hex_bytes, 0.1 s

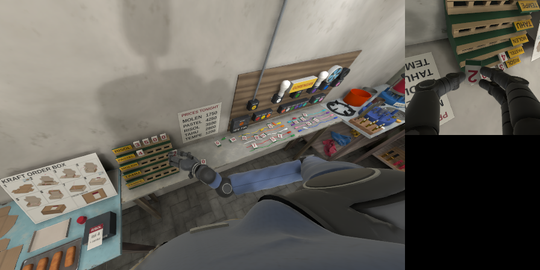R -160 677 437, -69 33 64, -72 -41 -56, 28, tips 0 -26 176, 15 25 177, -15 25 177. Base. Head -21 49. Camera 886, 0 75 66, 100 0 0

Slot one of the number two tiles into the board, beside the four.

80788A86C85276E79DE9A800800800800800800800800800800800800800800
